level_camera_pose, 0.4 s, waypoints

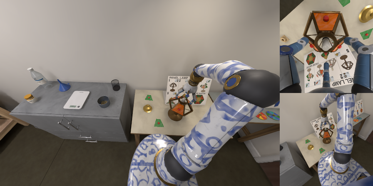R 347 562 449, 2 100 3, -47 -2 88, 103, tips 0 -60 147, 52 30 147, -51 30 147. Base. Camera 832, 0 75 66, 100 0 0
R587641362502600503453498588103t500500500i500500500m500500500 B500500500

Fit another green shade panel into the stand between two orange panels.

R585636359505600505467497595104
